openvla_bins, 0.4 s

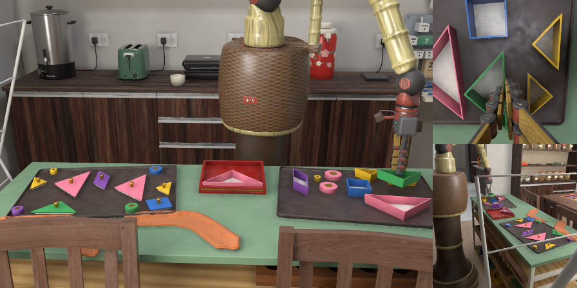R 582 79 1441, -1 96 29, 16 -29 94, 2. Base. Camera 675, 0 -93 -36

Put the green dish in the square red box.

58 102 138 128 180 149 0 128 128 128
